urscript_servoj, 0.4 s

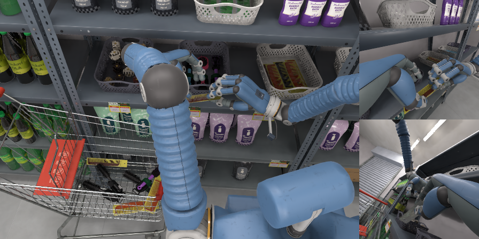R joints 135 -5 24 110 -56 76 13, 601 220 1126, 27 86 -43, 13 41 90, 1, tips 26 60 198, 36 87 200, 7 86 200, -22 82 194. L joints 161 8 -23 102 -120 61 110, 625 307 1166, -13 -48 -87, -92 38 -8, 74, tips 26 -25 198, 42 -125 200, 11 -125 199, -18 -65 107. Torso joints 184. Camera -322 290 2133, 62 5 -78, 7 -100 0
servoj([2.3535, -0.0861, 0.4102, 1.9285, -0.9734, 1.3314, 0.2233]) # right
rq_move(254) # right
set_thumb([0.026, 0.060, 0.198]) # right
set_index([0.036, 0.087, 0.200]) # right
set_middle([0.007, 0.086, 0.200]) # right
set_ring([-0.022, 0.082, 0.194]) # right
servoj([2.8072, 0.1319, -0.3959, 1.7851, -2.1028, 1.0570, 1.9152]) # left
rq_move(132) # left
set_thumb([0.026, -0.025, 0.198]) # left
set_index([0.042, -0.125, 0.200]) # left
set_middle([0.011, -0.125, 0.199]) # left
set_ring([-0.018, -0.065, 0.107]) # left
set_torso([0.184])

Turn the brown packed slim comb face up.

servoj([2.3523, -0.0856, 0.4119, 1.9285, -0.9661, 1.3299, 0.2229]) # right
rq_move(255) # right
set_thumb([0.027, 0.071, 0.194]) # right
set_index([0.037, 0.081, 0.197]) # right
set_middle([0.007, 0.081, 0.198]) # right
servoj([2.8063, 0.1322, -0.3956, 1.7865, -2.1020, 1.0561, 1.9136]) # left
set_thumb([0.027, -0.025, 0.198]) # left
set_ring([-0.018, -0.065, 0.106]) # left
